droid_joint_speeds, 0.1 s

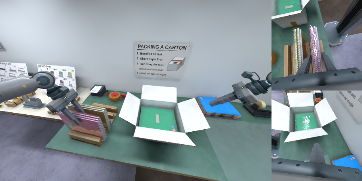R joints 50 56 -22 97 -85 98 -39, 614 -371 242, 20 54 -82, 94 -34 0, 0. L joints 94 83 -91 124 -72 80 -53, 428 375 190, -2 -34 -94, -100 6 0, 46. Torso joints 700. Base. Camera 141 14 640, 79 13 -59, 16 -99 0

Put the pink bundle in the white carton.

[0.00, 0.00, 0.00, 0.00, 0.00, 0.00, 0.00, 1.00, 0.02, 0.00, 0.03, 0.00, 0.03, 0.04, 0.00, 0.81, 0.000, 0.000, 0.000, 0.00]
